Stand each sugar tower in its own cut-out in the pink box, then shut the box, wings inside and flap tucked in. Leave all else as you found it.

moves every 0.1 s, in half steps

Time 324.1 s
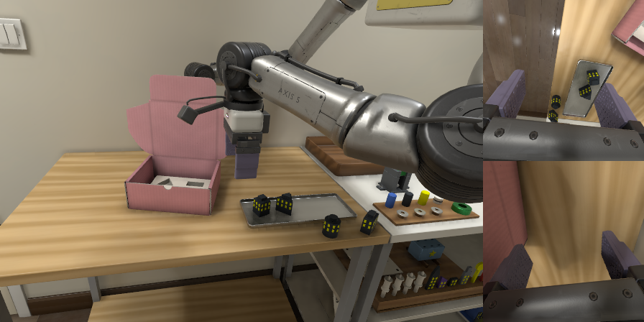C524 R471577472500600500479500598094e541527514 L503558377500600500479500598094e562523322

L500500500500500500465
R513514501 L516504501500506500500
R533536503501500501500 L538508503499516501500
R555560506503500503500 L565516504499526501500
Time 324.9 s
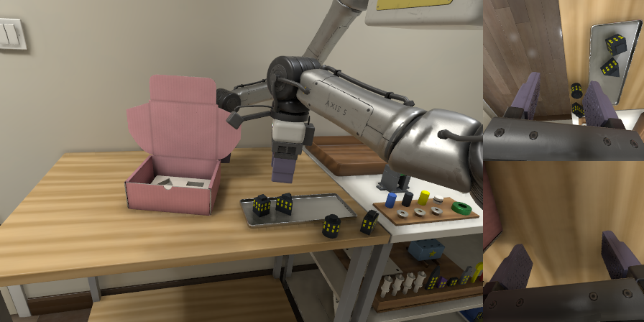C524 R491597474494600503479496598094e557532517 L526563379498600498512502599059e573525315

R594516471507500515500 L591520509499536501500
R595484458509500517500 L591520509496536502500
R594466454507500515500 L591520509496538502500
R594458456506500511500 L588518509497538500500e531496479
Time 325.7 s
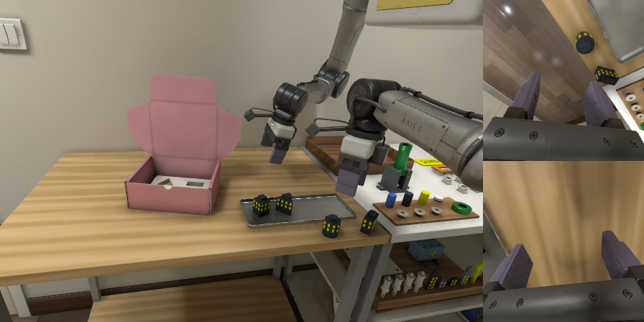C524 R530584457478597511480485597094e585536520 L564571383495600495562507579059e589526307

R595454461502500504500 L591520509496538502500
R587458464503500503500 L591520509497536500500
R574464468503500503500e536504485 L589518507496536499500e524506501
R546476480 L581516508496534499500e518506504
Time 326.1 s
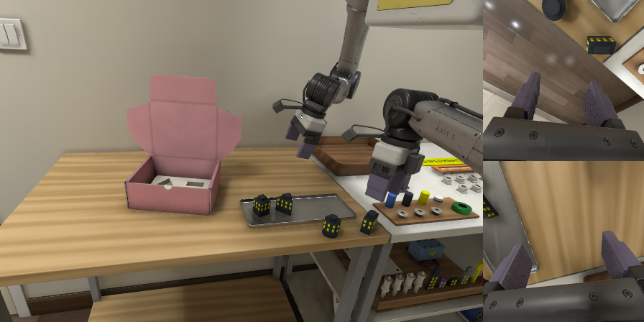C524 R548575450475596512481483597094e595536517 L583575384493600493580510559059e595527306

R520490491 L568514509496528499500e517506505
R503500497 L547510506497518500500e513506504
Le506502503
L503500500500502500500
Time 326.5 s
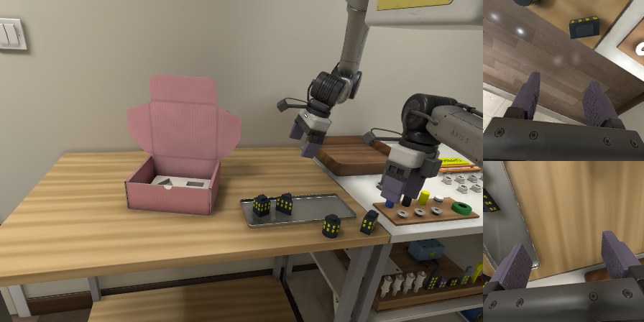C524 R549575449475596512481483597094e596536517 L591576386492599493586511550059e598528307

hold
hold
B500500497
B502500489
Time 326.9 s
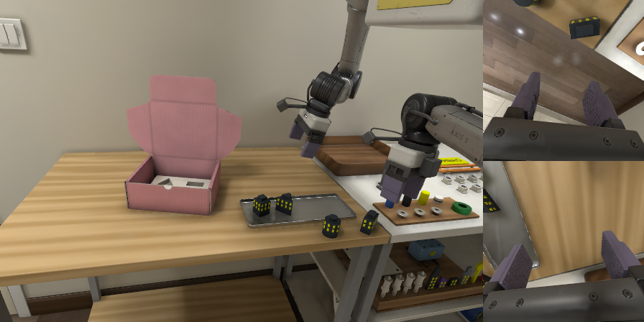C524 R549575450475596512482483597094e597536517 L590576386492599493586510549059e598528307

B504500477
B506500464
B507500453
B509501444
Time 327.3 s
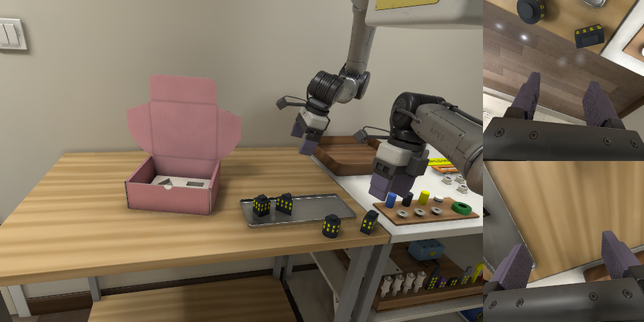C524 R550575456477596515492483598094e603536517 L584576387491599494591510540059e585528308

B510501436
B511501428
B512502423
B513504419
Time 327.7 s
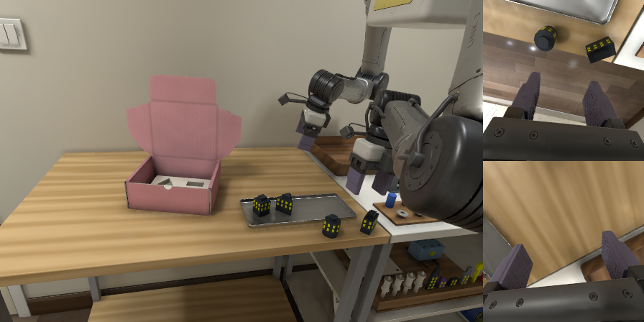C524 R553575465481596519513483598094e618536514 L573576391490599496597510520059e558528313

B513504418
B512504419
B511505422
B511506425
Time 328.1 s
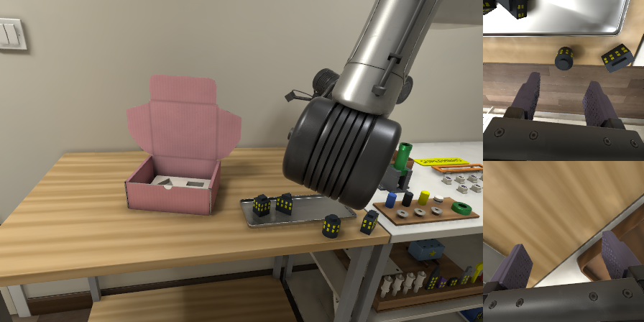C524 R560575473486596523535483592094e634536506 L562576397490599498599510497059e529528325

B510506430
B508505438
B506504448
B505504458
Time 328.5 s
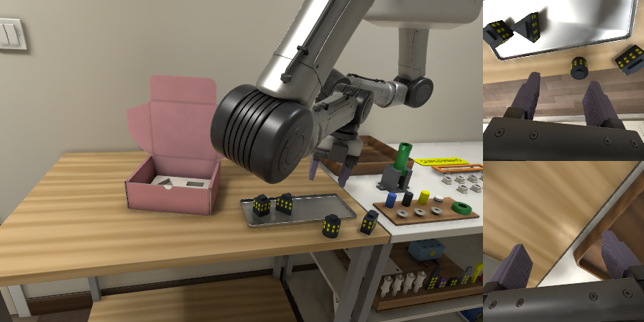C524 R566575477490596525550483585094e645536497 L554576402489599500597510480059e509528337

B504504469
B502502481
B501500493
hold
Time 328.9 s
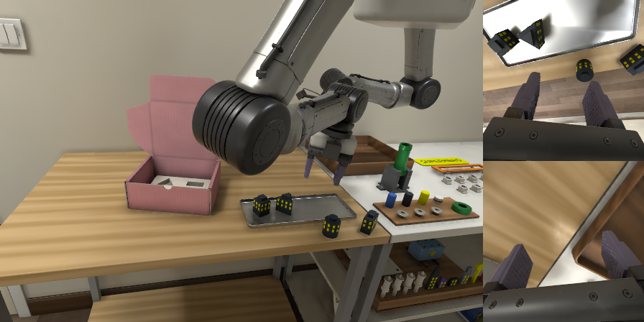C524 R568575478491596526554483582094e649536493 L553576403489599500596510475059e503528342

hold
hold
hold
L504502496500498500489
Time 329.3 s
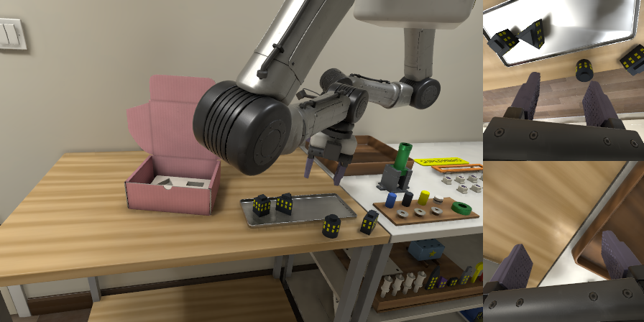C524 R568575478491596526554483582094e649536493 L553576403489599500596510475059e503528342

L520514467501488493500
L538528437501476487500
L540544425501474484500
L535552440501478487500
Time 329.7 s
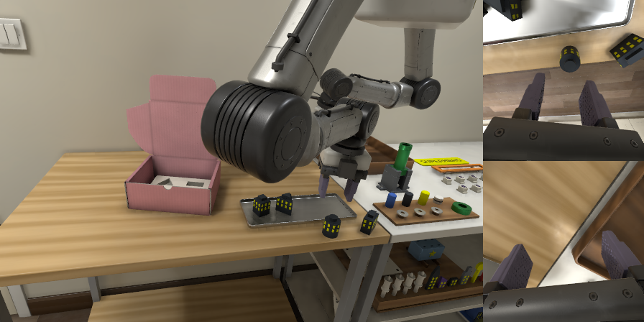C524 R568575478491596526554483582094e649536493 L559583391498600500599502490048e507525332

L519538468501488493500
L508514488500496497500
hold
hold
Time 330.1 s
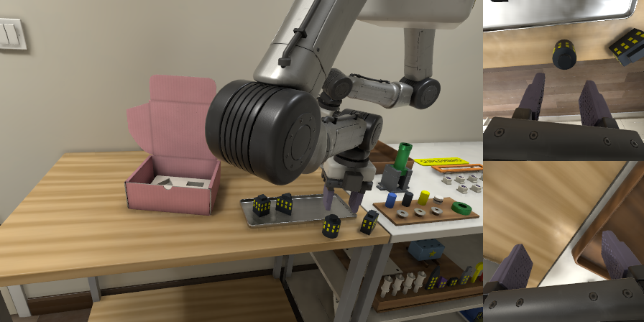C524 R567575478491596526554483582094e649536493 L561586389500600500600500494048e509524328

L499520513
L498540523
L499552524e502520530
L500554517500500500495
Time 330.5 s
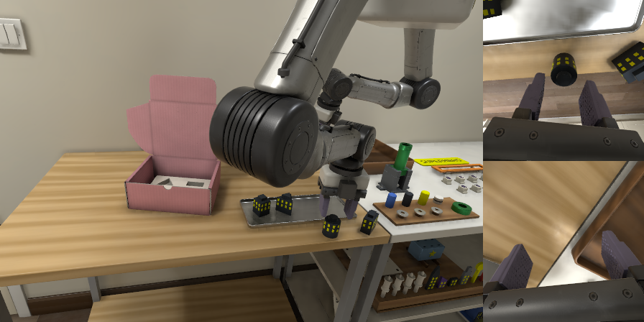C524 R568575478491596526554483582094e649536493 L561595392500600500600500494048e509526332

L500554508
L500548503500500500495
L500528500500500500495
L500510500
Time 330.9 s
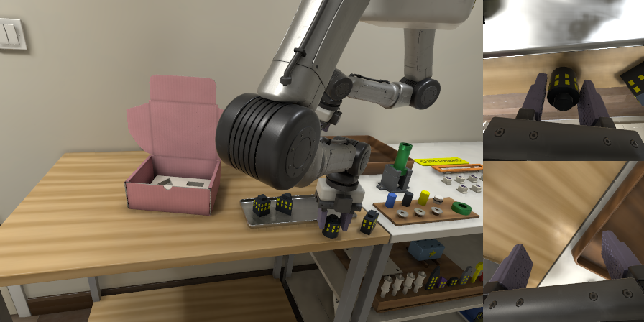C524 R568575478491596526554483582094e649536493 L561603393500600500600500494043e511529335

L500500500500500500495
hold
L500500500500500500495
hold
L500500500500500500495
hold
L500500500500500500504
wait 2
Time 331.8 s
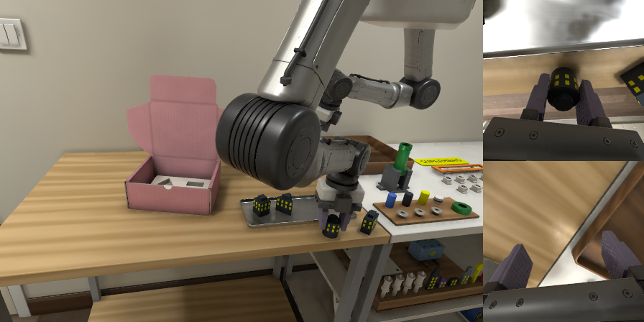C524 R568575478491596526554483582094e649536493 L561603393500600500600500494037e511529335

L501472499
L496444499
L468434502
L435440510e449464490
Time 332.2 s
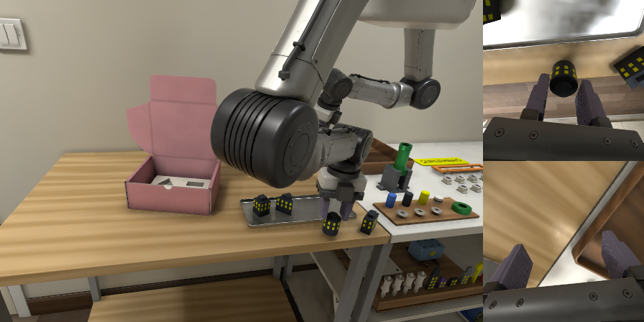C524 R568575478491596526554483582094e649536493 L559594393500600500600500494038e508526333

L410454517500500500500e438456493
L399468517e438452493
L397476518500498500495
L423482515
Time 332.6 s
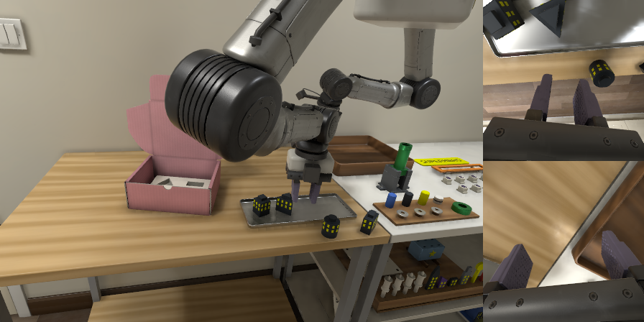C524 R568575478491596526554483582094e649536493 L539586396500600500600500494032e496517331

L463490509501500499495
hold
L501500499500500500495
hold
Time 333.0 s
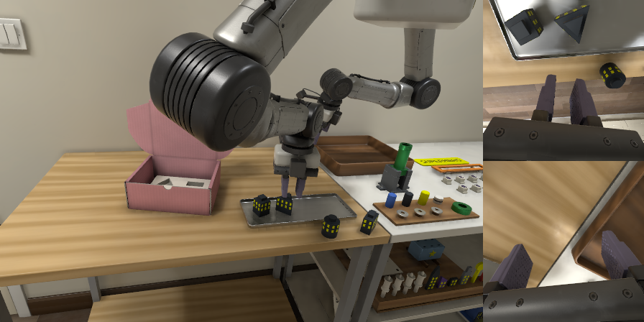C524 R568575478491596526554483582094e649536493 L535585398501600500600499494022e494515331

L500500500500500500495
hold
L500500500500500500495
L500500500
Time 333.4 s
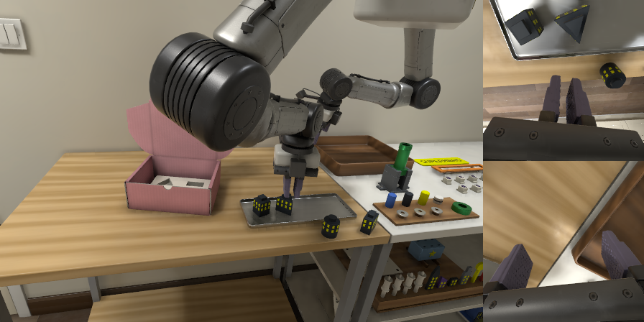C524 R568575478491596526554483582094e649536493 L535585398501600500600499494012e494515331

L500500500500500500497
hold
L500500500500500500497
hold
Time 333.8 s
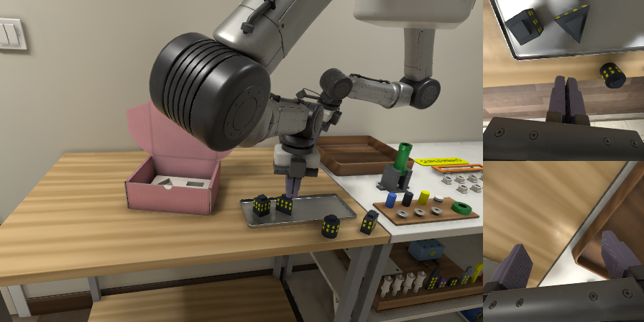C524 R567575478491596526554483582094e649536493 L535585398501600500600499494000e494515331

hold
L536496488500508500540
L572492477500516500540
L594490468500518500540
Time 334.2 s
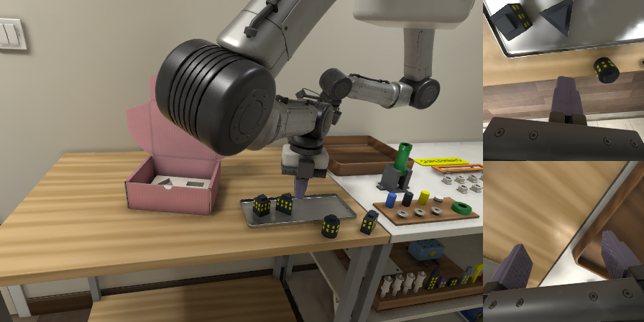C524 R567575478491596526554483582094e649536493 L542584395501600500599499489000e496517330

L588494471499518501540
L576510475499516501540
L562524481500512500540e529524508
L535520486500508500534
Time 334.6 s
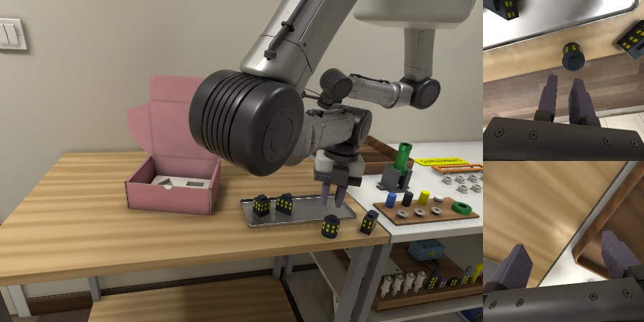C524 R568575478491596526554483582094e649536493 L558586390500600500598500478024e504522330

L513508495
L500502500500500500500
hold
L500502500
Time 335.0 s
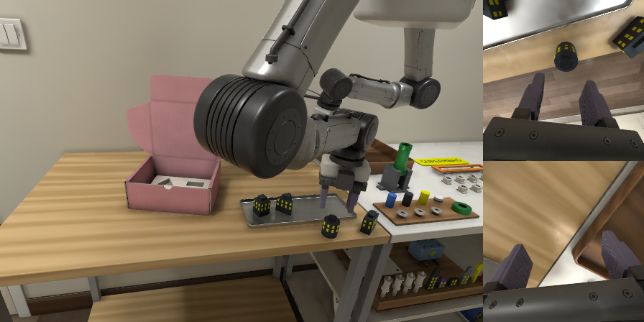C524 R567575478491596526554483582094e649536493 L559587390500600500597500477049e505523331

L503518508
L506538517
L508552521
L506556514501500499495
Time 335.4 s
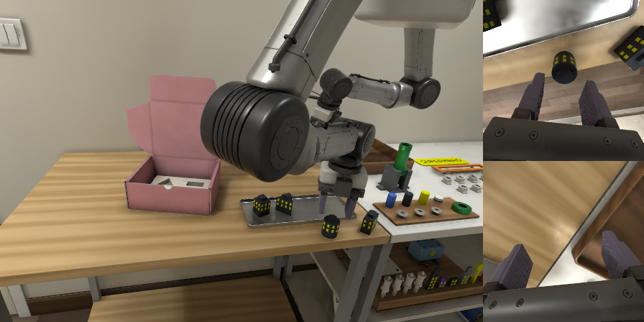C524 R568575478491596526554483582094e649536493 L560593392500600500597500477049e507526334

L503554506
L500548500500500500495
L500528500
L500510500500500500495
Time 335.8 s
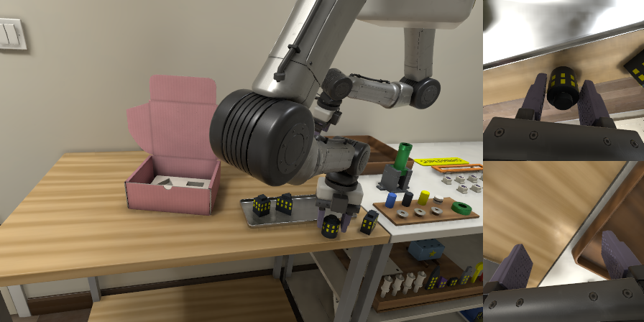C524 R568575478491596526554483582094e649536493 L561603393500600500597500477044e509528336

hold
L500500500500500500495
hold
L500500500500500500495
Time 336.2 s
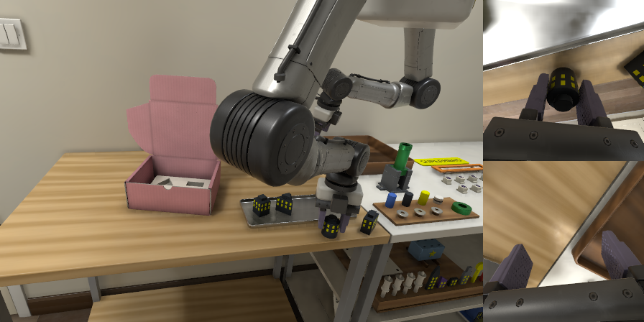C524 R567575478491596526554483582094e649536493 L561603393500600500597500477039e509528336

L500498500500500500495
hold
hold
L500500500500498500495
hold
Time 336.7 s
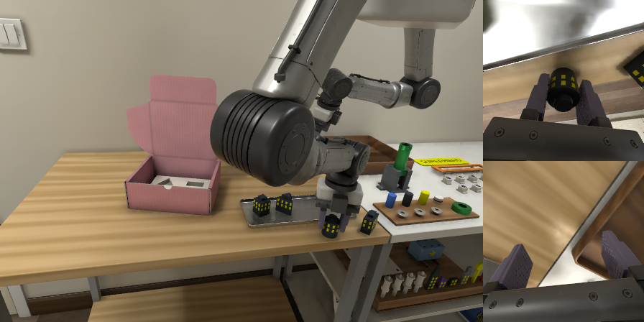C524 R567575478491596526554483582094e649536493 L561603393500600500597500477038e509528336

hold
L500472500500502500504e487494499
L494444500500500500500
L468432505500492500500
